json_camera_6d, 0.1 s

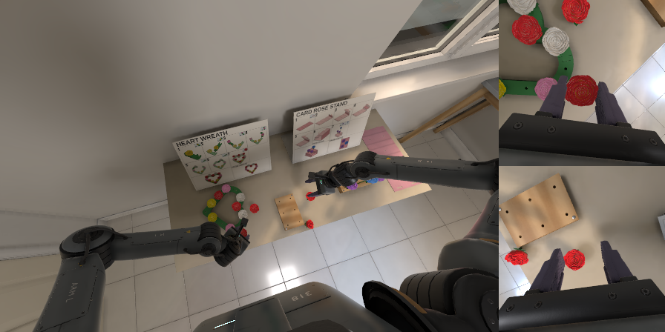R 286 105 801, -30 36 88, -5 -93 36, 57. L -32 298 749, 20 12 97, 77 60 -23, 44. Base. Camera 893, 0 -36 -93
{"right": {"position": [0.286, 0.105, 0.801], "rotation": [-0.952, -0.069, -0.299, -0.046, -0.931, 0.361], "gripper": 0.057}, "left": {"position": [-0.032, 0.298, 0.749], "rotation": [0.608, -0.794, -0.025, 0.770, 0.597, -0.227], "gripper": 0.044}, "base": [0.000, 0.000, 0.000]}

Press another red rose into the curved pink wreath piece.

{"right": {"position": [0.286, 0.105, 0.802], "rotation": [-0.952, -0.069, -0.299, -0.046, -0.931, 0.361], "gripper": 0.057}, "left": {"position": [-0.032, 0.298, 0.749], "rotation": [0.608, -0.793, -0.025, 0.769, 0.597, -0.228], "gripper": 0.034}, "base": [0.000, 0.000, 0.000]}
